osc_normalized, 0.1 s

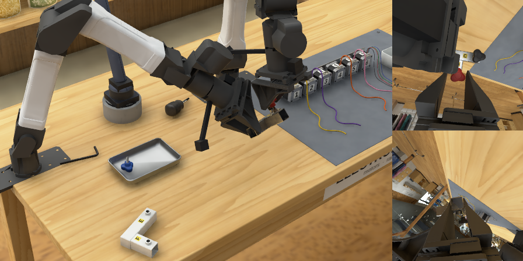R 354 133 97, 42 70 -58, -69 -17 -70, 25. L 346 182 155, 24 4 -97, -20 98 -1, 40. Camera 1216 -700 986, -63 49 -60, 60 80 2

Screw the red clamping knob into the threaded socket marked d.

[0.000, 0.000, 0.000, 0.000, 0.000, 0.000, 0.61, -0.001, 0.001, -0.003, -0.216, -0.035, 0.239, -0.07]
